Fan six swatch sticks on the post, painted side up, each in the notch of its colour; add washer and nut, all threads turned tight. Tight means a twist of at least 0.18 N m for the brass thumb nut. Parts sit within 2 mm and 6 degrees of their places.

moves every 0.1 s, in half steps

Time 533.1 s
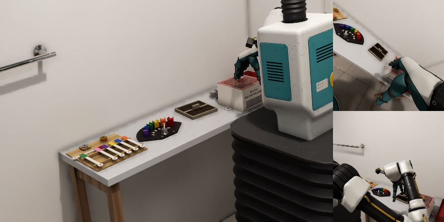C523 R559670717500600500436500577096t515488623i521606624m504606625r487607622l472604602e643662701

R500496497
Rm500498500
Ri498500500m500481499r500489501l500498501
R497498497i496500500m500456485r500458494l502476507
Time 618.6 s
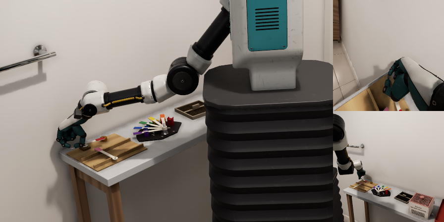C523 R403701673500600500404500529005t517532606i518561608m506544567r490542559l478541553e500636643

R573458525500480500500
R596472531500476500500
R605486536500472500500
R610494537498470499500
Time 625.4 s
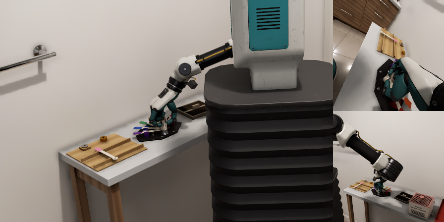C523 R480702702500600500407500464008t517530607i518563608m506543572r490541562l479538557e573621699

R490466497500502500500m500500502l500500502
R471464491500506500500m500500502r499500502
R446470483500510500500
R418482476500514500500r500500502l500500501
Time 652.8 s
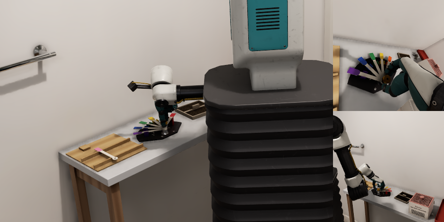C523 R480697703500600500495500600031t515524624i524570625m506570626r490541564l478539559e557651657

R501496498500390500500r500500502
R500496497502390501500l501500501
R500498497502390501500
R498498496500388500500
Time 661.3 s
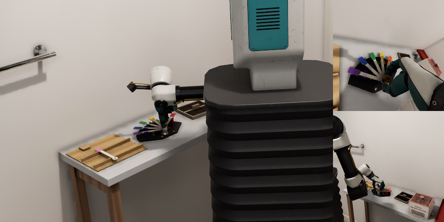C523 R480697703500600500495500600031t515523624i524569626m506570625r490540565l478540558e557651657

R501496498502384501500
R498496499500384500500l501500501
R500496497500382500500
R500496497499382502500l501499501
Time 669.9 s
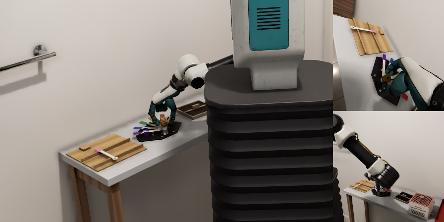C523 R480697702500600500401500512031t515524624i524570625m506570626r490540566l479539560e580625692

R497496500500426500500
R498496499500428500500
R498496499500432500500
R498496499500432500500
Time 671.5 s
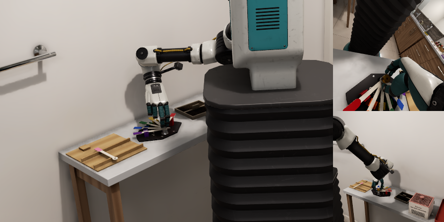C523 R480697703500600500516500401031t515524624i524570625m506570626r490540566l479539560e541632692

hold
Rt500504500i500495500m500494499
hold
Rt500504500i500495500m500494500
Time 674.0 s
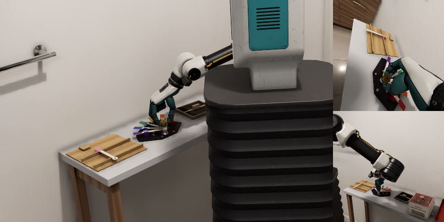C523 R480697703500600500400500497017t514530624i524563626m506562625r490542556l478542551e579621697

R500498494500580500500
R498498496500596500500
R498498496500612500500
R498498496501616498500
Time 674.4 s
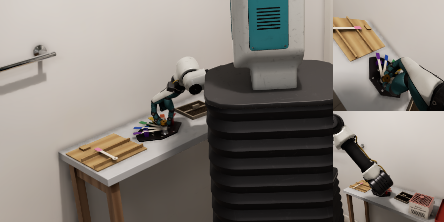C523 R480697703500600499417500555017t515530624i524563626m506561625r490542556l478542551e580636680

R497498495501618498500
R495498496501618498500
R495498496501618498500
R495498496501616498500
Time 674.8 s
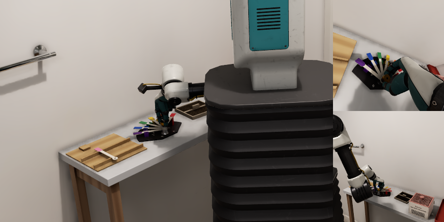C523 R480697703500600500481500598017t515530624i524562626m506561625r490542556l478542551e564649660

R494498498501618498500
R494498498500616500500
R494496498500592500500
R494496498500552497500
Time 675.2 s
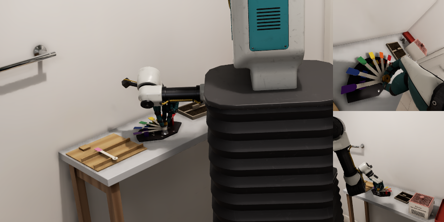C523 R480697703499600500552500585017t514529624i524562625m506561625r490542556l478542551e544651656

hold
hold
Rt505514497r500501500
Rt504510498i499494498m500495498
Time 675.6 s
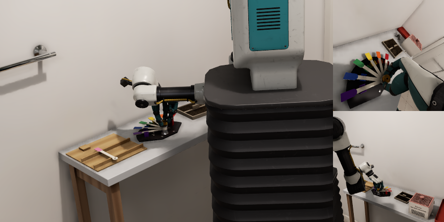C523 R480697703501600500558500581017t514529624i524562626m506561625r490542556l478542551e541651656

Rt501504499i500498499m500498499
Rt500499500i500501500m500501500r500499500
Rt500497500i500503500m500503500
Rt500495500i500505500m500505500
Rt501494500i500507500m500507500r500499504l500498504
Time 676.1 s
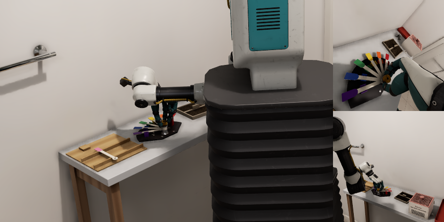C523 R480697703500600500558500581024t514526624i524566625m506565625r490542556l478542551e541651656

Rt501498500i500505500m500507500l500499503
Ri499502500m500503500r500499507l501498506
R501496496500494500500
R500498497499458502500m500499500r500500504l501499504
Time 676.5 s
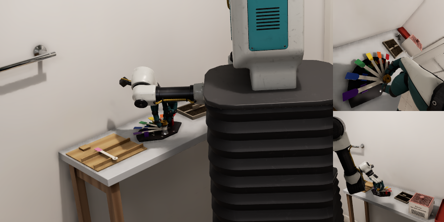C523 R479697703500600500557500582031t515524624i524570625m506571625r490540563l479539557e541651656

R501498498499416502500r500500502
R503498500502390501500r500500502l500500502
R504496498502384501500l500500501
R504496498502384501500
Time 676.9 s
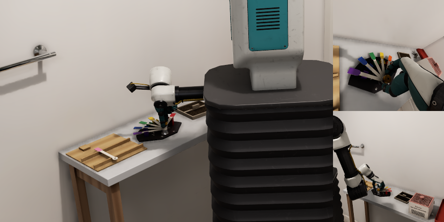C523 R480698703500600500497500600031t515524624i523570625m506570625r490540566l479539559e559651658

R501496498502384501500
R498496499502384501500
R498496499499384502500
R500496497499384502500
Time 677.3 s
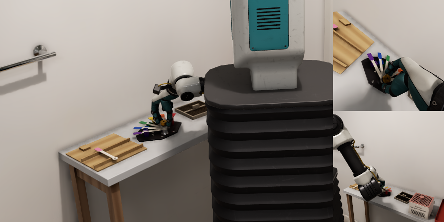C523 R480697703501600500427500568031t515524624i523570625m506570625r490540566l479539560e577640674

R500496497499388502500
R497496497499402502500
R496496499499416502500
R497496500500424500500
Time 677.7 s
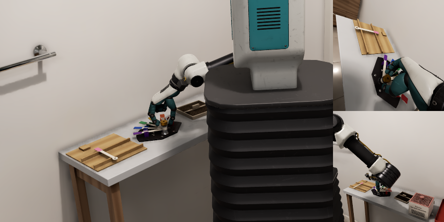C523 R480697702500600500400500506031t515524624i523570625m506570625r490540566l479539560e580624694

R500496500500428500500
R499496502500430500500
R497496500500432500500
R496496499500430500500
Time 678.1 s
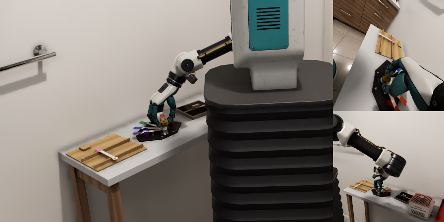C523 R480698703500600501409500459031t515524624i523570625m506570625r490540566l479539560e573615703

R497496497500424500500
R498496496498420499500
R498496496498410499500
R498496496500400500500
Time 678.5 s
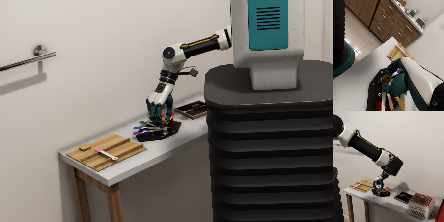C523 R480697703500600501443501418031t515524624i523570625m506570625r490540566l479539560e562620703

R498496499500390500500
R500498497501386498500
R498496496500412497500
R498496496500452497500
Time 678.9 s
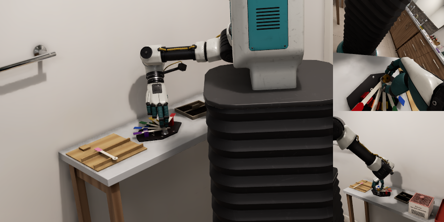C523 R480697703499600500510500401031t515524624i523570625m506570625r490540566l479539560e543631693

hold
R504498498
hold
Rt500504500i500495500m500495500
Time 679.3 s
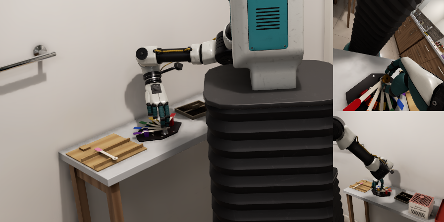C523 R480697703500600500516500401031t515524624i523570625m506570625r490540566l479539560e541632692

hold
Rt500504500i500495500m500495500
Rt500503500i500495500m500495500
Rt500499500i500495500m500495500
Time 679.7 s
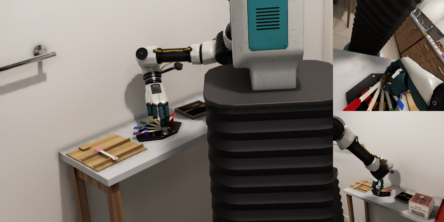C523 R480697703500600500516500401021t515528624i523564626m506564625r490540566l479539560e541632692

Ri500499500m500495500
Rt500502500i500498500m500499500
Rt501508498i500495498m500498498r500500499l500500499
Rt501511498i499494498m500496498r500500497l501500497
hold
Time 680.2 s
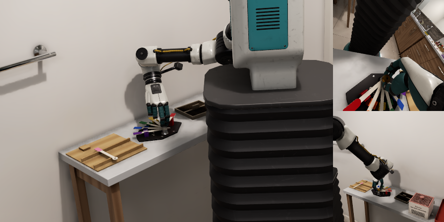C523 R480697703500600500516500401018t515529624i524563625m506562625r490540564l479539558e541632692

R501496498500510500500i499494498m500495498r500500497l501501497
R501498498502548501500r500500497l501500497
R503498500502588501500r500500497l500500498
R503496500500608500500t501511497i499493498m499495498r500500497l500500498
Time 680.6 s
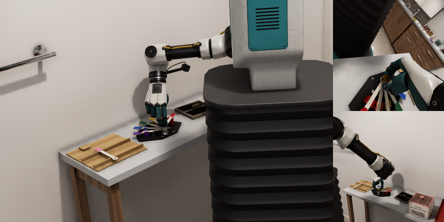C523 R480697703500600501478501402018t514529624i524562625m507562625r491540560l479539554e549628696

R503496500499610502500t502513497i499492498m499494498r500500497l500500498
R501498498499602502500t503513496m499493497l500501498
R501498498500590500500r499501498
R501498498500584500500i498491497l500501499
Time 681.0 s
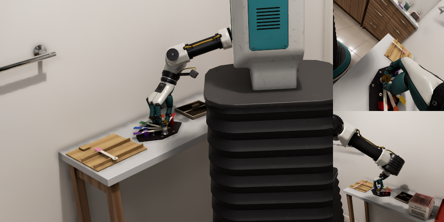C523 R480697703501600501423501437017t514530624i524563626m506562625r490541558l479540552e566617704

R501498496500578500500
R501498496499572502500r500501499l500501499
R501498496500568503500
R501496496500570503500
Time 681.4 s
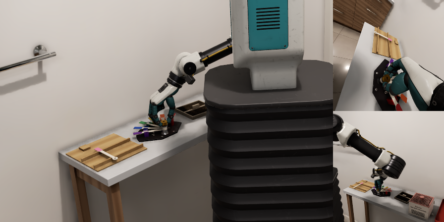C523 R480697703500600500402500480017t514529624i524562625m506561625r490542557l478541551e575617701

R500496494500572500500m500494498r500501499
R500498494500572500500
R500498494500582500500
R498498496500598500500
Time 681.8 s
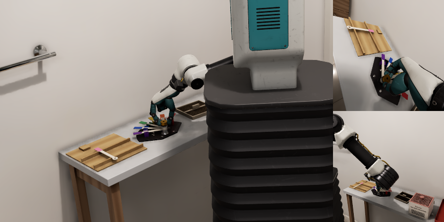C523 R480697703500600499405500531017t514529624i524562625m506561625r490542556l478541551e581627690

R498498496501612498500
R498498496501618498500
R498498496501618498500
R497498497500618500500
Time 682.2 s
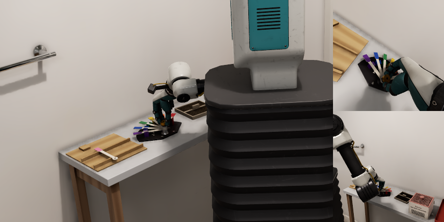C523 R480697703500600500454500589017t514529624i524562625m506561625r490542556l478541551e573644668

R495498496501618498500
R495498496501618498500t504513497r500501500
R495498496501616498500
R495498496500616500500
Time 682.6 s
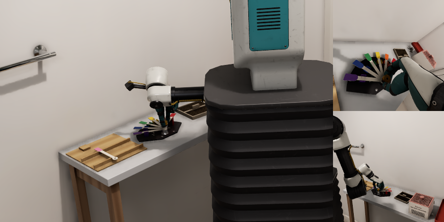C523 R480697703499600500531500595017t514529624i524562625m506561625r490543556l478541551e553651656

R495496496498590499500
R495496496500548497500
hold
hold
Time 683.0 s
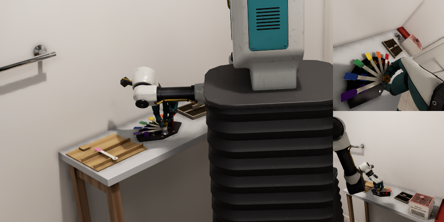C523 R480697703500600500558500581017t514529624i524562625m506561625r490543556l478541551e541651656

Rt505513497
Rt502506499i499496499m500497499
Rt499500500i500501500m500501500
Rt500498500i500502500m500502500
Rt500496500i500504500m500504500
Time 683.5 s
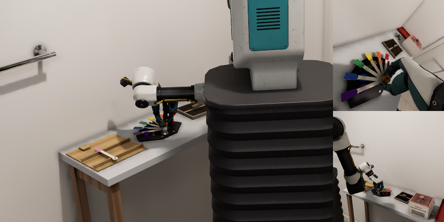C523 R480697703500600500558500581020t513528624i524564626m506563625r490543556l478541551e541651656

R497498497t501494500i500506500m500507500r500499502l500499501
Rt501497500m500507500r500497504l500499503
Rr500498506l501497504
Rm501501500r500500504l501499505
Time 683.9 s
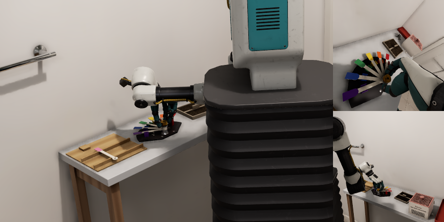C523 R480697703500600500558500581031t514524624i524570626m506571625r490540560l478540554e541651656

R501498498500474500500r500500503
R501498498500432500500r500500502l500500503
R501498498500398500500r500500502
R501496498502386501500r500500502l500500502
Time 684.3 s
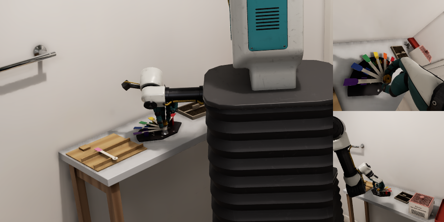C523 R479698703501600500524500597031t515524624i524570626m507570625r490541564l479539558e551651655

R503496497502384501500r500500502
R503496497500384503500
R501496498499384502500
R500496500500382500500
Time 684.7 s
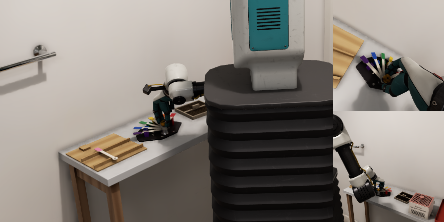C523 R480698703500600500448500585031t515524624i524570626m507570625r490541566l479539559e572645667

R498496499500386500500
R497496497499384502500
R497496497499394502500
R498496499499410502500
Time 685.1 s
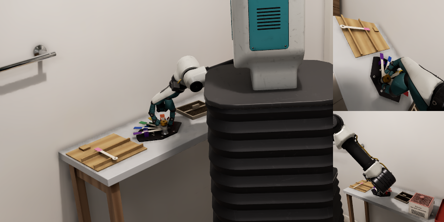C523 R480698702501600500403500525031t515524624i524570626m507570625r490541566l479539559e581629688

R498496499499422502500
R497496500500428500500
R499496502500430500500
R497496500500432500500
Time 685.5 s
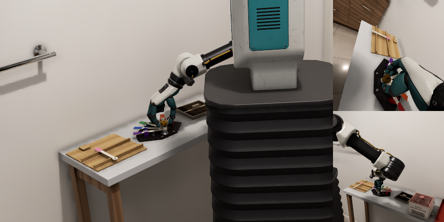C523 R480698703500600501403501475031t515524624i524570626m507570625r490541566l479539559e576618701

R498496499500430500500
R498496499500426500500
R498496499498422499500
R497494497498414499500
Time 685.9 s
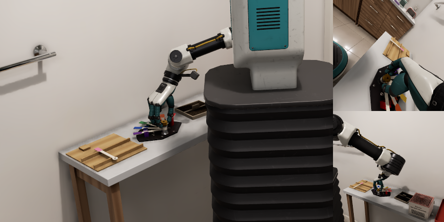C523 R480698703500600501427501431031t515524624i524570626m507570625r490541566l479539559e567617704

R498496496498404499500
R498496496500392500500
R498498496500388500500
R498498496500396500500
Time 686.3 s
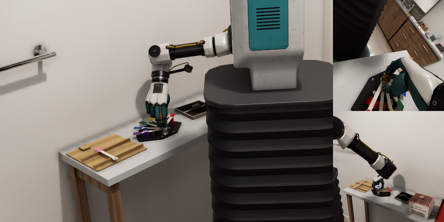C523 R480697703499600500488500401031t515524624i524570626m507570625r490541566l479539559e549628697

R500496497500436497500
hold
hold
hold
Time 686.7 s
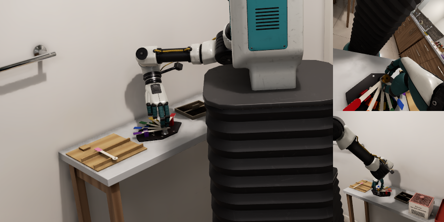C523 R480697703500600499516499401031t515524624i524570626m507570625r490541566l479539559e541632692

hold
hold
Rt500505500i500494500m500495500
hold
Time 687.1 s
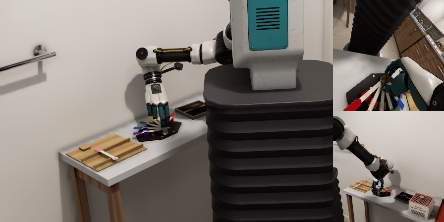C523 R480697703500600500516500401026t515526624i524567626m507568625r490541566l479539559e541632692

Ri500494500m500495500
Rt500504500i500494500m500495500
Rt500499500i500496500m500495500
Ri500499499m500494500
Rt501505499i499496499m499498499
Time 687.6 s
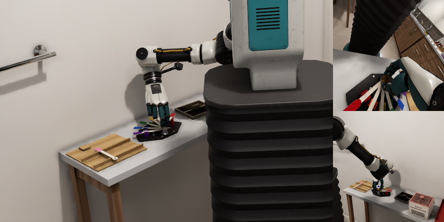C523 R480697703500600500516500401021t515527624i524563626m507562626r490541566l479539559e541632692

Rt501511498i499493498m499496498r500500498l500500498
Rt501514497i498491498m499495497r500500497l501500497
Rt501510498i499493498
R501498498502512501500r500500497l501501497
R501498498502552501500m500496498r500500497
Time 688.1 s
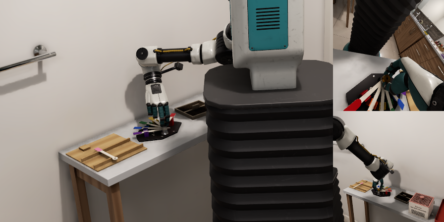C523 R480697703500600500513500401018t514529624i524562626m506562625r490541562l479539556e542631692

R501498498500590500500t502510497l500500498
R501498498500610500500t502511497i498492498m500495498r499500497l500500498
R501498498499608502500t503513496i498491497m500494498l500500498
R501498498499600502500r500501497l500501498
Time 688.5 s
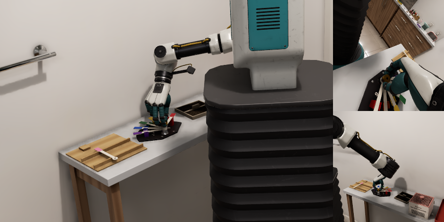C523 R480697703500600501451501413017t514529624i524562626m506562625r490541559l479540553e560622701

R501498498500592500500l500501498
R501498498500584500500i498490497r500501498
R501498496500578500500
R501498496499572502500
